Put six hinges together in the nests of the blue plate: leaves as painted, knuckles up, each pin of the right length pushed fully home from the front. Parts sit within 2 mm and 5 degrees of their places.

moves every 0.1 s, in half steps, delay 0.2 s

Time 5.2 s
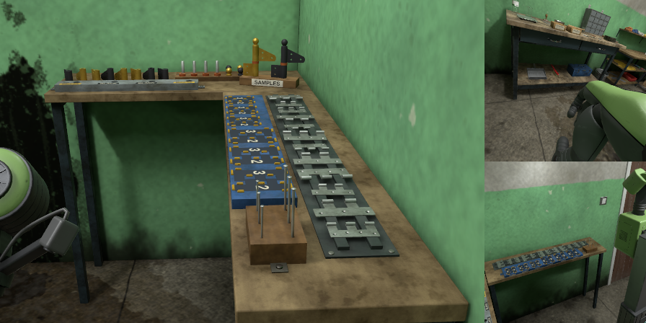C522 R440588317520595476440493421021t517521606i517572608m506544574r490540566e374527357

R500456500e500456500
R500466500e501460503
R498480499e501474503
hold
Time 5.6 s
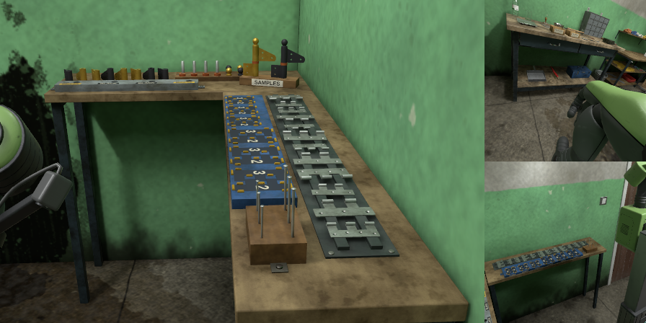C522 R440579317520595477440493421021t517521606i517572608m506544574r490540566e374518357

hold
R502500501
hold
hold
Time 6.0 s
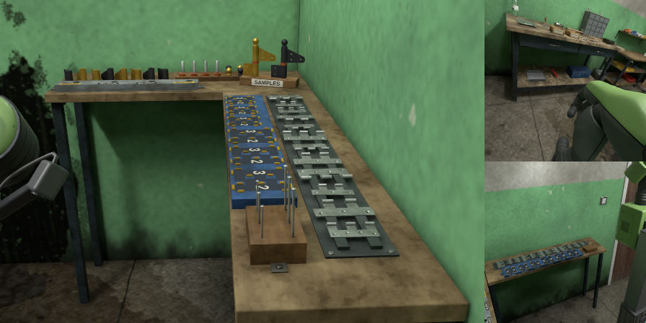C522 R440579317520595477440493421021t517521606i517572608m506544574r490540566e374517357

B501500502
B505500510
B511500522
B517501535
R507500504 B523501546
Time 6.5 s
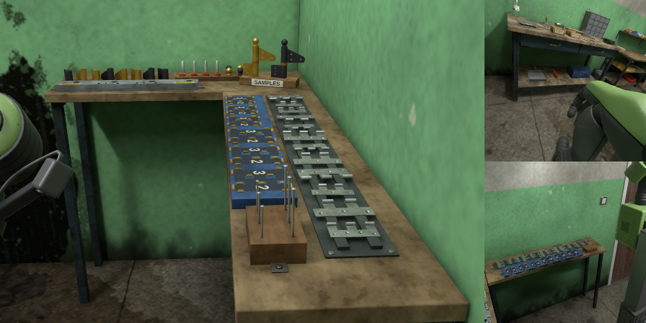C522 R443579319521595477441494419021t517521606i517572608m506544574r490540566e379517359

B528501554
B532502562
B535502569
R501498503 B537503573
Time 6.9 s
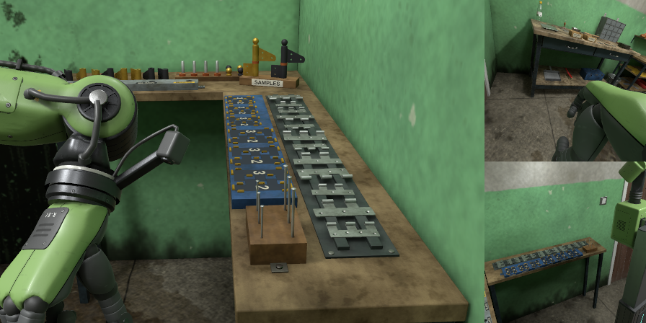C522 R472579338523595481453493412021t517521606i517572608m506544574r490540566e405517369

B538503575
B538503575
B538503573
B536503571
